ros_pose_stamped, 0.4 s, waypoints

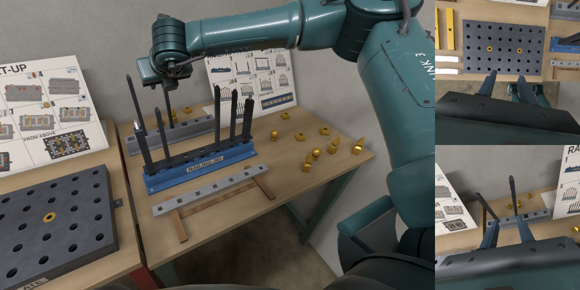R 631 -134 277, 77 0 -64, 0 -100 1, 38. L 387 273 313, 33 -5 -94, -17 -99 0, 45. Base. Head -27 41. Camera 105 -38 507, 67 -34 -66, -45 -89 0
right_pose: {position: {x: 0.6307, y: -0.1344, z: 0.2772}, orientation: {x: 0.906, y: 0.001, z: 0.424, w: 0.003}}
right_gripper: {position: 0.0376}
left_pose: {position: {x: 0.3869, y: 0.2726, z: 0.3130}, orientation: {x: 0.982, y: -0.084, z: 0.171, w: 0.013}}
left_gripper: {position: 0.0451}
base: {forward: 0.0000, left: 0.0000, turn_left: 0.000}
head: {pan: -0.463, tilt: 0.719}

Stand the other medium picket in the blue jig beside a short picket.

right_pose: {position: {x: 0.7108, y: -0.0617, z: 0.2116}, orientation: {x: 0.905, y: 0.003, z: 0.425, w: -0.002}}
left_pose: {position: {x: 0.3869, y: 0.2726, z: 0.3129}, orientation: {x: 0.982, y: -0.085, z: 0.171, w: 0.014}}
